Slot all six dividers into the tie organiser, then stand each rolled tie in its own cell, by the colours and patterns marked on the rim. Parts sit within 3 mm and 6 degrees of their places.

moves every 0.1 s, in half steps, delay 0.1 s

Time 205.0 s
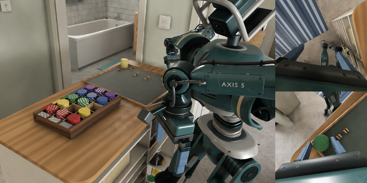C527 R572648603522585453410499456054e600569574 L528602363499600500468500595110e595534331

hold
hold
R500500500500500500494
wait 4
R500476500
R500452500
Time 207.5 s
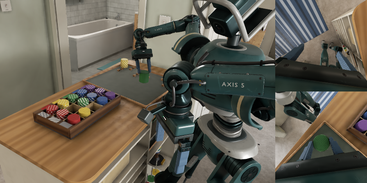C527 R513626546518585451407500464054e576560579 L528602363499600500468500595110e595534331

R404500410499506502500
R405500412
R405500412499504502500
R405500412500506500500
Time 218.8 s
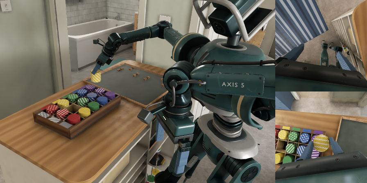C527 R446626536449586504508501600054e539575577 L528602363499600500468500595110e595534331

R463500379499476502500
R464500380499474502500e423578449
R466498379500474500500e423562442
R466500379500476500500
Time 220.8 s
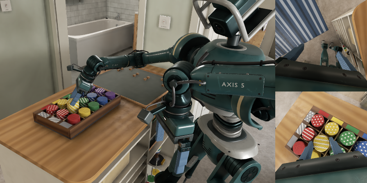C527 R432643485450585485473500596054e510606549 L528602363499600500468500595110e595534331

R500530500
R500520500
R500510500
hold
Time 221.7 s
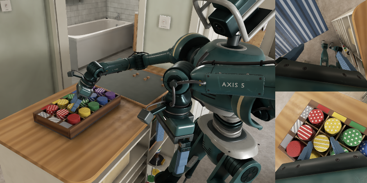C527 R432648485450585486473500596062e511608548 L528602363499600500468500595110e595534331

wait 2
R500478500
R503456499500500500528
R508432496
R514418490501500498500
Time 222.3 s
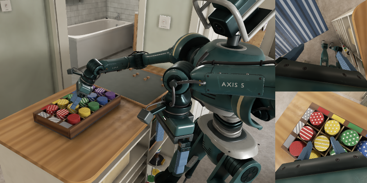C527 R432641485450585486473500596068e510605549 L528602363499600500468500595110e595534331

R530414477501500496500
R549420463501500491500
R559426458502500489500
R557434458502500489500
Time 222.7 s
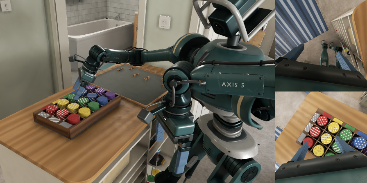C527 R440623479453587486473501596090e505600545 L528602363499600500468500595110e595534331

R545450468503500492500
R530466477502500494500
R515484488
hold
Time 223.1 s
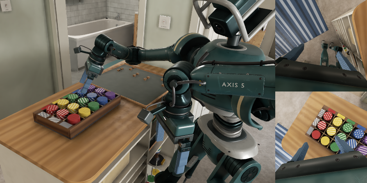C527 R449613473458590488473501596090e501598541 L528602363499600500468500595110e595534331

hold
hold
hold
hold
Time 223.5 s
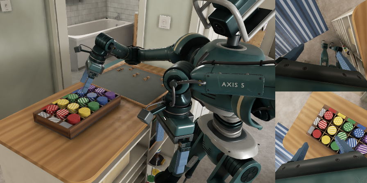C527 R449613473458590488473501596090e501598541 L528602363499600500468500595110e595534331

hold
hold
hold
hold
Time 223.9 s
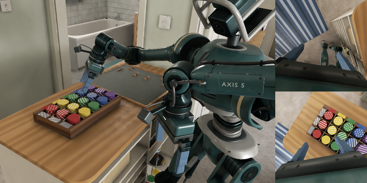C527 R449613473458590488473501596090e501598541 L528602363499600500468500595110e595534331

done
